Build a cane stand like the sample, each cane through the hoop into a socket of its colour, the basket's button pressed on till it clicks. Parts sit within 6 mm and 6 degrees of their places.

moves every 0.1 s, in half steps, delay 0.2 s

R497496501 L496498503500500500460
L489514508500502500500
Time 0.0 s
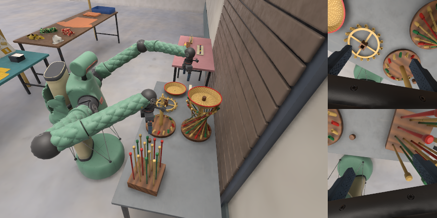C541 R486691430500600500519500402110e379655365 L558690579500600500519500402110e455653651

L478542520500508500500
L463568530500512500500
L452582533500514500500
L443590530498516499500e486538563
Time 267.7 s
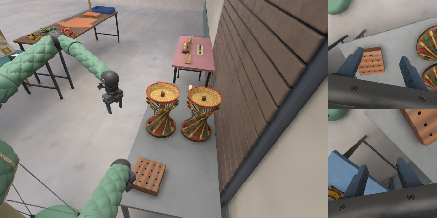C541 R463721343500600500569500573056e452590242 L435675445500600500563500578070e336601522

done
